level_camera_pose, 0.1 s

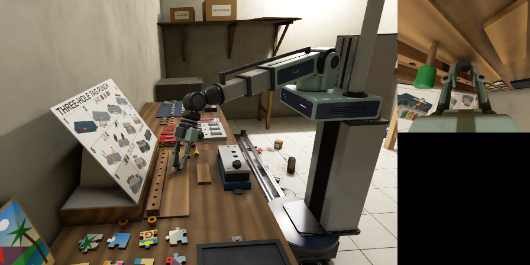R -85 404 709, -27 87 -41, 84 0 -55, 26. Base. Camera 443, -1 37 93, 100 3 0
R479601427473587459584500445026 B500500500

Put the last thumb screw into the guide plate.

R482592428485593466592500461016
